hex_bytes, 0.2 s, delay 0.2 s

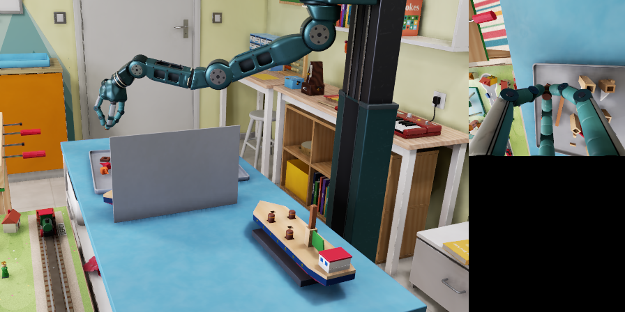R -425 498 1692, -24 97 5, 95 24 -21, 12, tips 0 -14 152, 12 7 152, -13 8 152. Base. Camera 624, 1 34 94, 100 -3 0

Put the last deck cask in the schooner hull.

8017CA730800800800FFF80080080080180D802800800800800800800
